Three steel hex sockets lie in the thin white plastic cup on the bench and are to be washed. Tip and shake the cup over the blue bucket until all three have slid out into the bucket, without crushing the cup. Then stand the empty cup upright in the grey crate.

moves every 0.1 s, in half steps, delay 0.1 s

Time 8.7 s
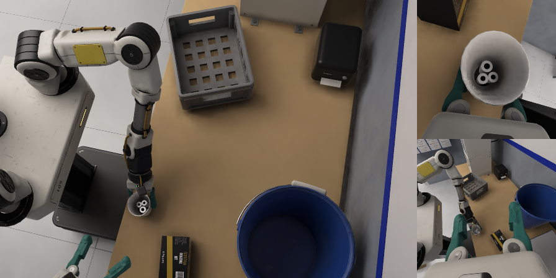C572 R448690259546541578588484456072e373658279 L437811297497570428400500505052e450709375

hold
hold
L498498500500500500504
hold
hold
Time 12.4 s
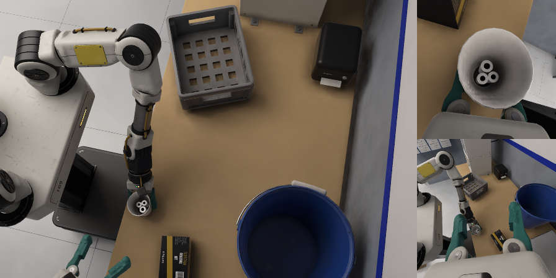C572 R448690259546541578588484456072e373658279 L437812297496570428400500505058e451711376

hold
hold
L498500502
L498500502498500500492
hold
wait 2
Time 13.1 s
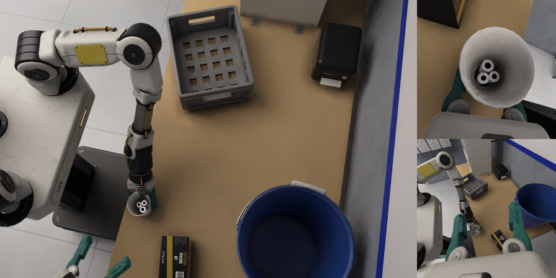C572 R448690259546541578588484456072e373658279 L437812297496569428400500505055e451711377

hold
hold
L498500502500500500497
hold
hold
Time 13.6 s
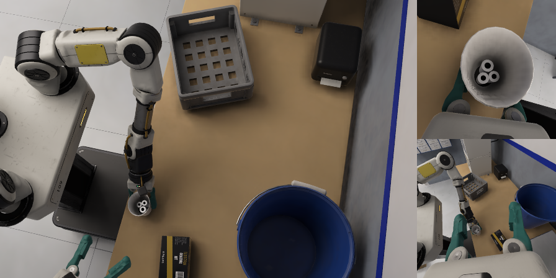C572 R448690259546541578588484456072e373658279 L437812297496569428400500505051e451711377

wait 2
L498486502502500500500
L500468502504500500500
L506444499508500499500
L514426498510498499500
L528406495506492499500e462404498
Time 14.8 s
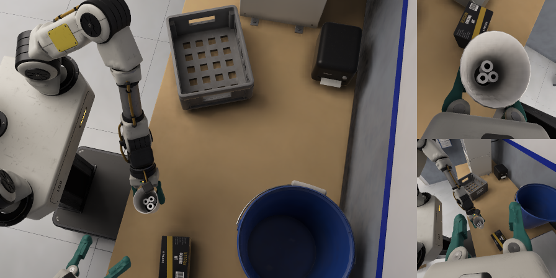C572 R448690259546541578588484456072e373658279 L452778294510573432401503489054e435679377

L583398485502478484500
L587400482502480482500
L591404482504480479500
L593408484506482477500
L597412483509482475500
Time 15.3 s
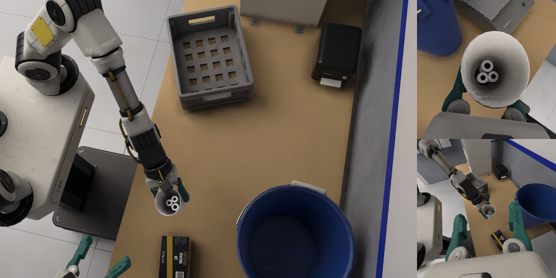C572 R448690259546541578588484456072e373658279 L473755290531572438405518473052e424669375

L601416483509482475500e484492466
L604420480509484473500e494502462
L609426484509486471496
L611432482511488469508
L615436481510490467500
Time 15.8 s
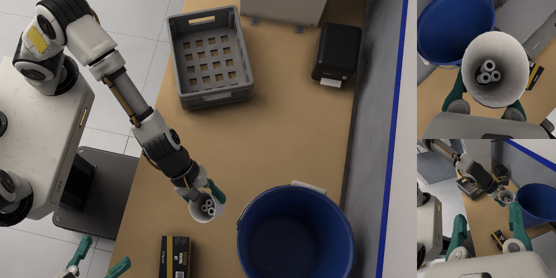C572 R448690259546541578588484456072e373658279 L498738285553568449415540465051e424670367

L617442481512494466500
L619450481515496468500
L622458479515498470500
L620468479515502472500
L604480480512504477500
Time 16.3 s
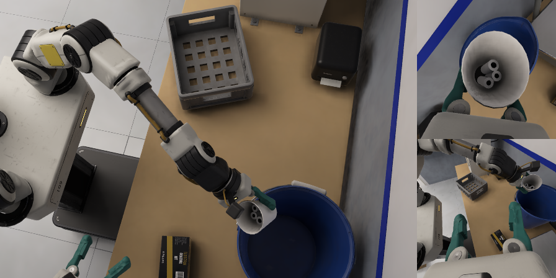C572 R448690259547541578588484456072e373658279 L526727279569559458428562469051e435685357

L583490487510506481500
L548496495
L518498502
hold
hold
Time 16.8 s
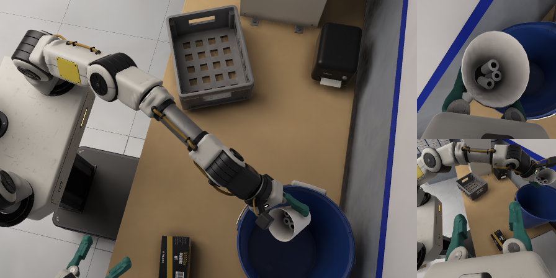C572 R448690259546541578588484456072e373658280 L538725277572555458433569474051e440698351

hold
L498500502
hold
hold
Le506508503
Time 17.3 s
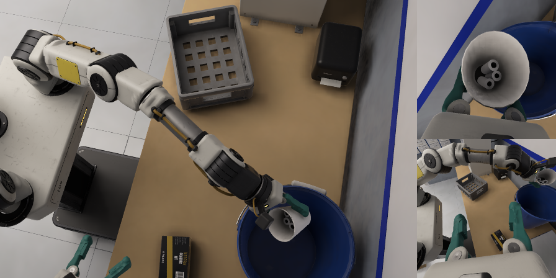C572 R448690259546541578588484456072e373658279 L538726277572555458433569474051e440699350

hold
L498498504502500496500e511514511
L500496502503504488500e507504513
L502498502506510479500
L506496497509514471500
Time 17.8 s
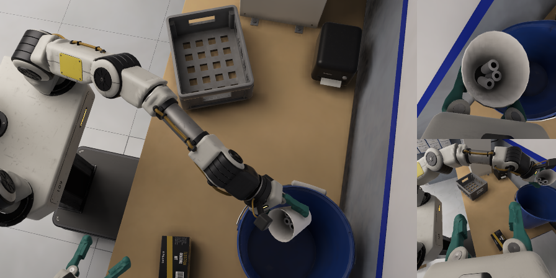C572 R448690259546541578588484456072e373658279 L538726277575551458437574477051e442699353

L510498497512516464500
L515498494512514460500
L517500492512512458500
L517502490512510458500
L517500490512510458500
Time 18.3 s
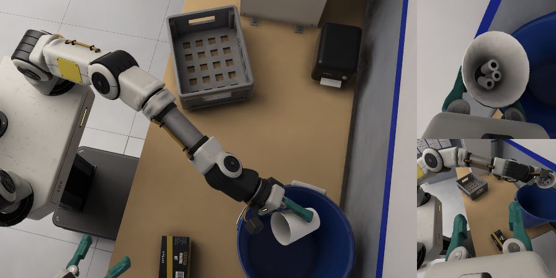C572 R448690259546541578588484456072e373658280 L543726275583531453461592491051e441699350

L515500492512508460500
L511500493512506458500
L510496497511504457500
L506492497511504457500
L502490502514504458500
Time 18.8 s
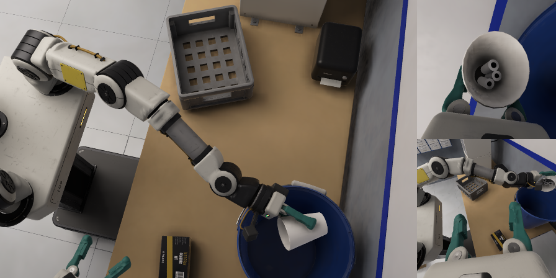C572 R448690259546541578588484456072e373658280 L546726272587507451493600503051e443707350

L498492502516502458500
L496492504518500458500
L496494502520498460500
L496494504522496461500
L496496502524494465500
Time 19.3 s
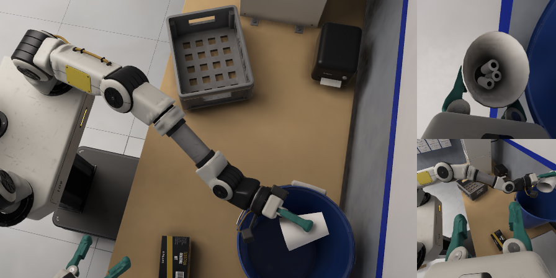C572 R448690259546541578588484456072e373658280 L546725272586487451525595518051e444713349

L496494504529492469500
L496496502531492472500
L496494504530492477500
L498494504524494481500
L513488507
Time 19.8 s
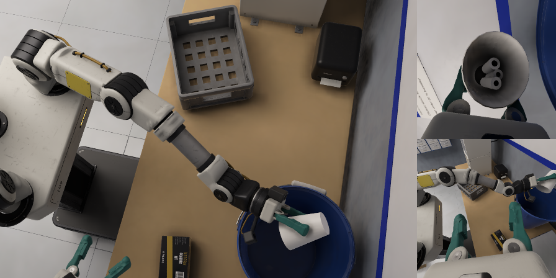C572 R448690259546541578588484456072e373658280 L546725272585479451543581541051e443715346

L517486508506498495500
L488506501
L461520496
L486504502
L521480510
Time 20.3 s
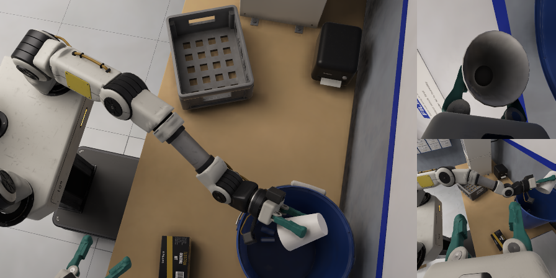C572 R448690259546541578588484456072e373658280 L545726272585479452544579543051e443715346

L505494508
L472516499
L484506502
L519480508
L527476511
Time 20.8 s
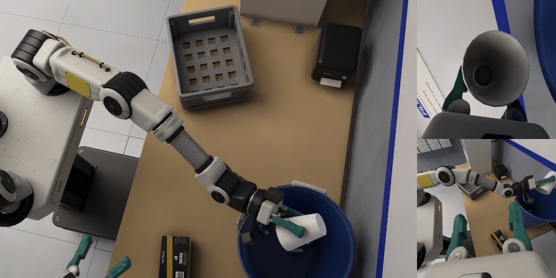C572 R448690259546541578588484456072e373658280 L546724272585479452544579543051e443717346

hold
hold
hold
L496496504
hold
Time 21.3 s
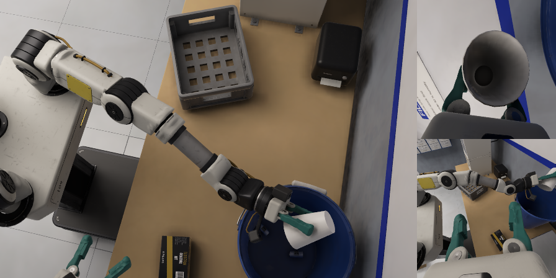C572 R448690259546541578588484456072e373658280 L548723273585479452544579543051e443719345

L497498508498500502500
L492498523490496503500
L487496544483492506500
L479498567473488509500
L475500581467484512500
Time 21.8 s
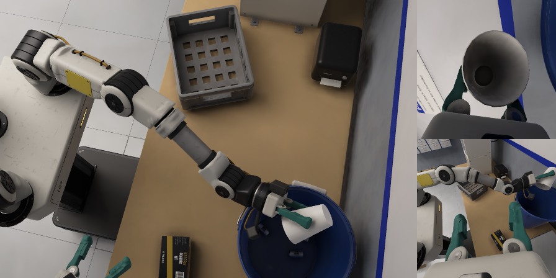C572 R448690259546541579588484456072e373658280 L547724279588478457539584537051e444710351

L473502587463482512500
L473504587463480512500
L475506587463480512500
L476510589463480512500
L474512591463482512500
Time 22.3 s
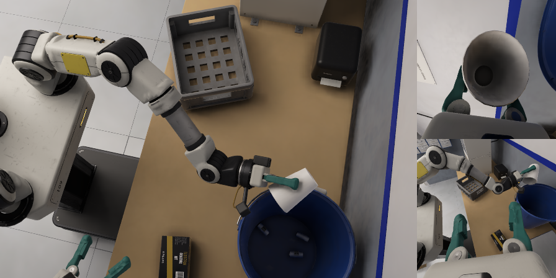C572 R448690259546541579588484456072e373658279 L541725299595478477526595515051e445698362

L472514594461482512500
L474514593461480512500
L474516593461480512500
L474518591463480512500
L472522592463480512500e499488548
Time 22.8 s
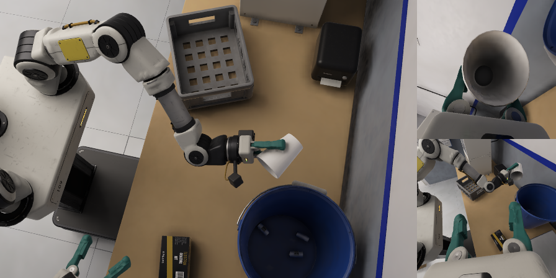C572 R448690259546541578588484456072e373658279 L534729320599484497515598488051e444692373

L474522591463480512500
L474524591463480512500
L472526592463480512500
L472526590463482512500
L472528592463482512500
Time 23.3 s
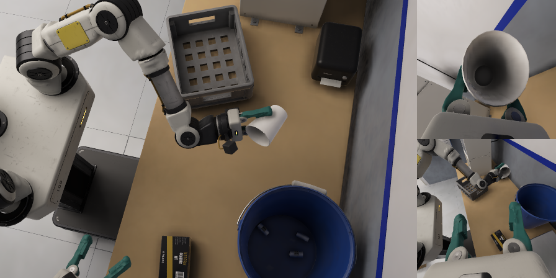C572 R448690259546541578588484456072e373658279 L528735341599496515510592462051e442688385

L472530592463480512500
L472532590463480512500
L472532590461480512500
L471532588461482512500
L471534586463482512500
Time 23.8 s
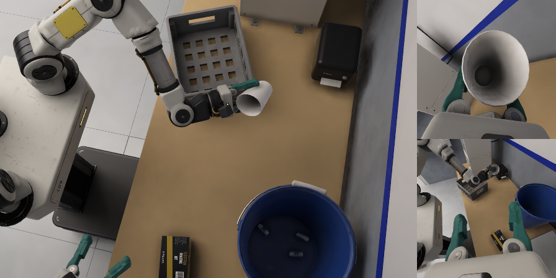C572 R448690260546541578588484456072e373658279 L521743362595513528508577437051e438685397

L471534586463480514500
L473534583463480514500
L473536583463480514500
L473536581463482512500
L471538580463482512500
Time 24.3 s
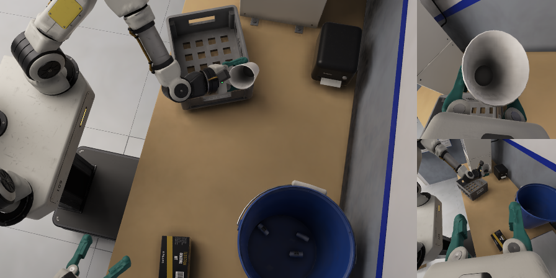C572 R448690260546541578588484456072e373658279 L515752381588532535512556418051e431684409

L471536580463482512500
L472538575463482512500e461506553
L474538573463482512500e461510551
L474538571463482514500
L474536571465484514500
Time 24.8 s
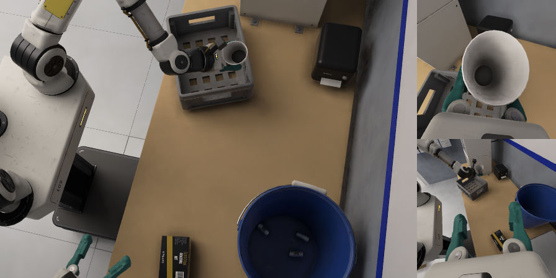C572 R448690260546541578588484456072e373658279 L509761400578552535521531407051e422685421

L473536569465484512500
L473538567463482512500
L475538563463482512500
L475536561465484512500
L478534557475488509500
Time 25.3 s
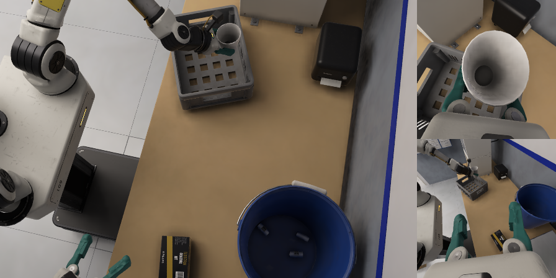C572 R448690260546541578588484456072e373658279 L504771415568568527533505406051e413687429

L479528551485492506500
L487518532
hold
L498500500500500500500
hold
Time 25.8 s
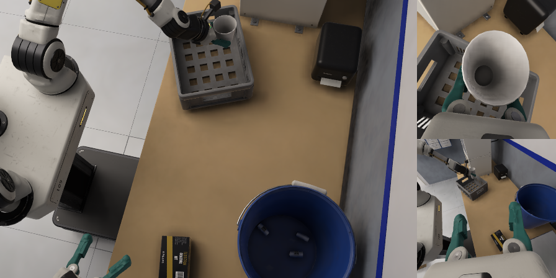C572 R448690260546541578588484456072e373658279 L501775422565572525536500407051e410689431

hold
L496510498
L496530500
L498554500
L500574500
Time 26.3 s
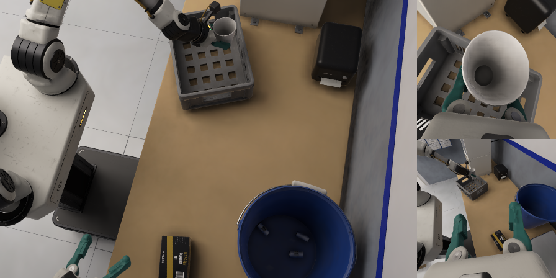C572 R448690260546541578588484456072e373658279 L501780422565572525536500407051e412693433

L498584498
L496590498
L496582498
L496570498
L498554498
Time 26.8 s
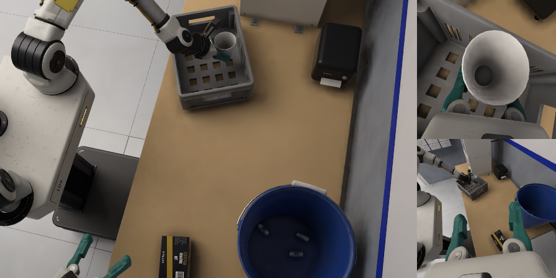C572 R448690260546541578588484456072e373658279 L502800422565572525536500407051e416710438

L496542498
L496528498
L498518500
L498508500
hold
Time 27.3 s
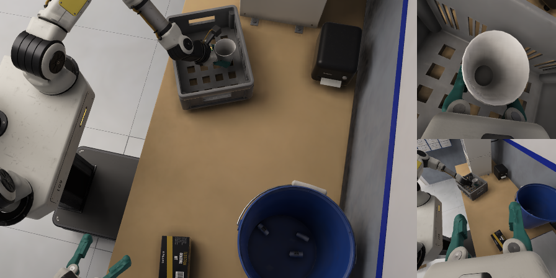C572 R448690260546541578588484456072e373658279 L501807422565572525536500407051e418717438

hold
hold
hold
L498498498
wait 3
L498496498500500500521
hold
hold
L498498500
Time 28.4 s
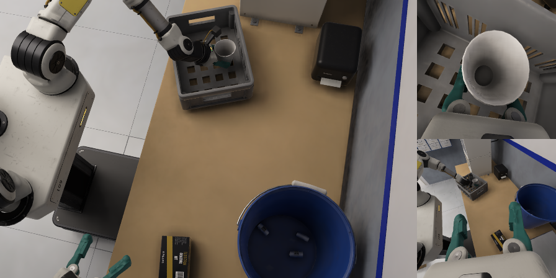C572 R448690260546541578588484456072e373658279 L501807422565572525536500407059e418717438

hold
hold
L496496498
L489486495
L481472494
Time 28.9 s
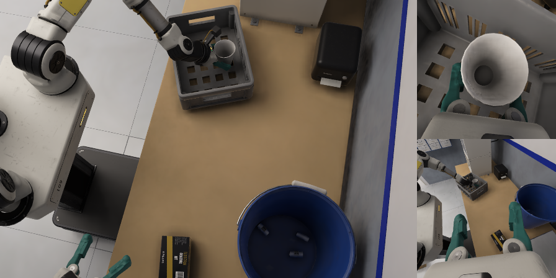C572 R448690260546541578588484456072e373658279 L501807422565572525536500407072e417716438

L471454489
L462440486
L454424483
L447414480
L447408480
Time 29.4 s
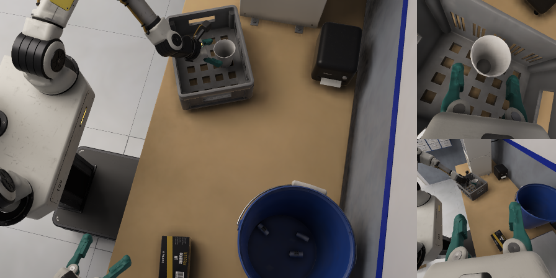C572 R448690260546541578588484456072e373658279 L492792418565572525536500407072e409703439

L449404479
L452400481
L456404483
L462416486
L473434491e453440459
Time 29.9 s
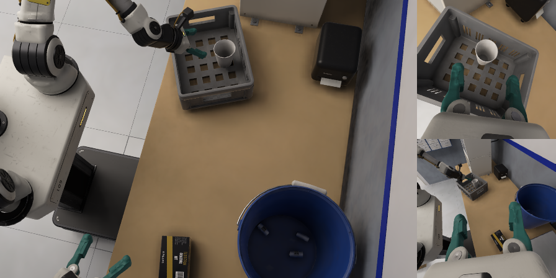C572 R448690260546541578588484456072e373658279 L481770414565572525536500407072e396681430

L485462496e471468477
L494484499e489488491
hold
L500498500
hold
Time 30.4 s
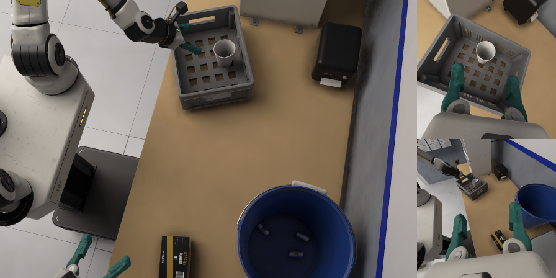C572 R448690260546541578588484456072e373658279 L479766414565572525536500407072e393676427

hold
hold
hold
hold
hold
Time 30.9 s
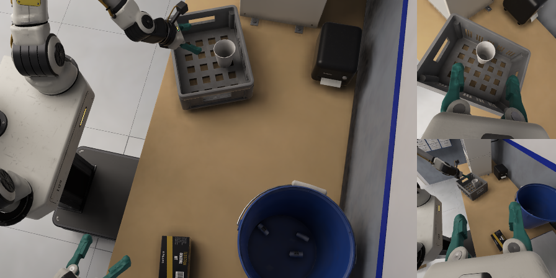C572 R448690260546541578588484456072e373658279 L479765414565572525536500407072e393676427

hold
hold
hold
hold
hold
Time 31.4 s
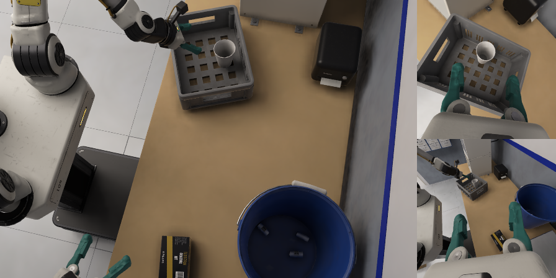C572 R448690260546541578588484456072e373658279 L479765414565572525536500407072e393676427

done
